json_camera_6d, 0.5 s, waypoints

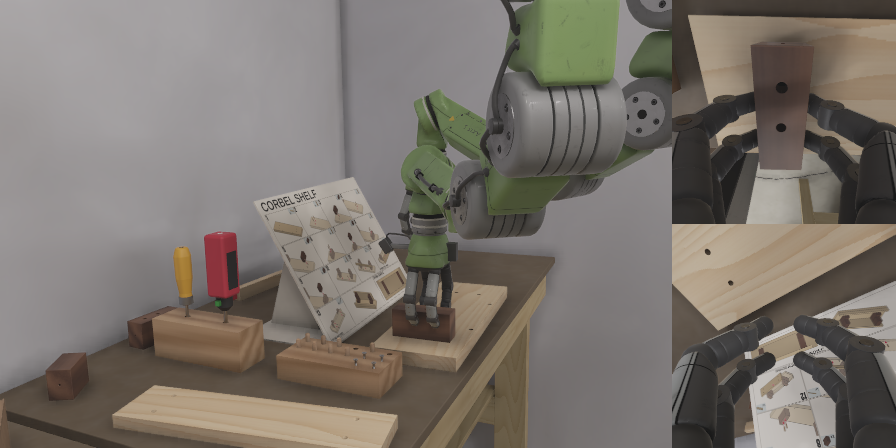R 183 23 1314, -5 96 28, -80 13 -59, 16, tips 18 -16 147, 18 16 147, -18 16 147, -18 -16 147. L 164 162 1109, 3 98 17, 43 -17 89, 31, tips 19 21 143, 18 -26 144, -18 -25 144, -18 21 143. Base. Camera 420, -4 -98 -17
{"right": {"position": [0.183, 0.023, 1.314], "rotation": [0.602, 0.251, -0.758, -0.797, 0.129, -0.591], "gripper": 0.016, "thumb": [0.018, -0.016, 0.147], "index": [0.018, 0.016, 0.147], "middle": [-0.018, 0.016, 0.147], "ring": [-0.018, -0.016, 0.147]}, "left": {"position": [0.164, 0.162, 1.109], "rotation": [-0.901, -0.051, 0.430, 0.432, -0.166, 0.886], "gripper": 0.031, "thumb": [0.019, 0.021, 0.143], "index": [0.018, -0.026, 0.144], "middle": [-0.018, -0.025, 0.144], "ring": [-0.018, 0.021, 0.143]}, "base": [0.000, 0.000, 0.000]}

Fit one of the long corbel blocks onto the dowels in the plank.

{"right": {"position": [0.183, 0.023, 1.314], "rotation": [0.602, 0.252, -0.758, -0.797, 0.129, -0.590], "gripper": 0.016, "thumb": [0.018, -0.016, 0.147], "index": [0.018, 0.016, 0.147], "middle": [-0.018, 0.016, 0.146], "ring": [-0.018, -0.016, 0.146]}, "left": {"position": [0.164, 0.161, 1.109], "rotation": [-0.900, -0.054, 0.432, 0.435, -0.166, 0.885], "gripper": 0.041, "thumb": [0.019, 0.027, 0.142], "index": [0.018, -0.030, 0.143], "middle": [-0.018, -0.030, 0.143], "ring": [-0.018, 0.026, 0.144]}, "base": [0.000, 0.000, 0.000]}
